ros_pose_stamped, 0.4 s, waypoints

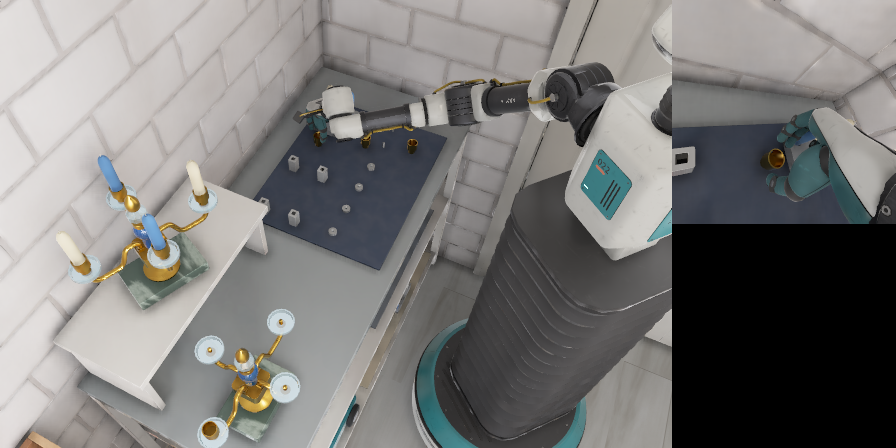R 353 -694 62, 0 0 -100, 4 -100 0, 45, tips 15 17 124, 24 77 125, 7 77 126, -10 40 66, -22 39 59. Base. Camera 751 414 1272, -22 -53 -82, -92 39 -1
pose: {position: {x: 0.3531, y: -0.6936, z: 0.0616}, orientation: {x: -1.000, y: -0.021, z: 0.000, w: 0.001}}
gripper: {position: 0.0448}
thumb: {thumb_x: 0.0151, thumb_y: 0.0168, thumb_z: 0.1241}
index: {index_x: 0.0235, index_y: 0.0767, index_z: 0.1255}
middle: {middle_x: 0.0066, middle_y: 0.0765, middle_z: 0.1256}
ring: {ring_x: -0.0101, ring_y: 0.0400, ring_z: 0.0657}
little: {little_x: -0.0217, little_y: 0.0394, little_z: 0.0591}
base: {forward: 0.0000, left: 0.0000, turn_left: 0.000}

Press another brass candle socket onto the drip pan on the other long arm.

pose: {position: {x: 0.3528, y: -0.6939, z: 0.0408}, orientation: {x: -1.000, y: -0.021, z: -0.001, w: 0.001}}
gripper: {position: 0.0450}
thumb: {thumb_x: 0.0149, thumb_y: 0.0169, thumb_z: 0.1241}
ring: {ring_x: -0.0102, ring_y: 0.0400, ring_z: 0.0658}
little: {little_x: -0.0215, little_y: 0.0394, little_z: 0.0587}
base: {forward: 0.0001, left: 0.0000, turn_left: 0.000}
